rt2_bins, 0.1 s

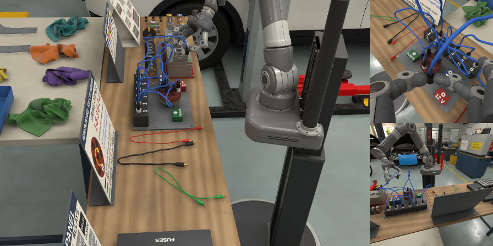R 456 -270 251, 38 61 -69, 85 -52 0, 9, tips 0 -19 158, 30 95 176, 0 14 161, -30 98 175. Base. Camera 198 1501 1171, 11 -79 -60, -99 -17 3

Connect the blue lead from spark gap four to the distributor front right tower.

0 129 132 115 135 126 136 255 128 128 128 128 128 128 128 128 128 128 128 128 128 128 128
